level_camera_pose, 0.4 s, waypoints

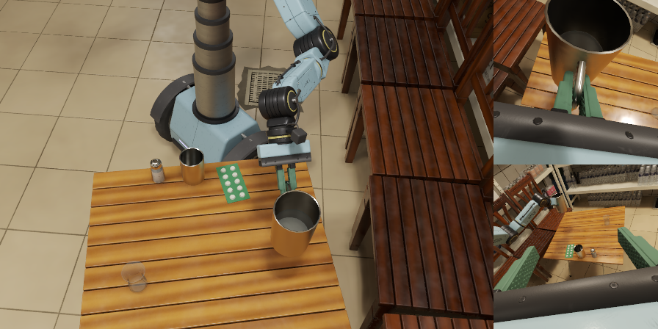R -438 530 1189, 47 32 -82, -88 10 -46, 110. L 114 849 593, 13 66 -74, -99 1 -16, 10. Camera 1734, 2 78 63, 100 -2 0
R391633547547532418412510454110 L529712398513566426401501484010

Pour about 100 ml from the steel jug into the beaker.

R390633547547532418412510453110 L524717416513566426401501484000
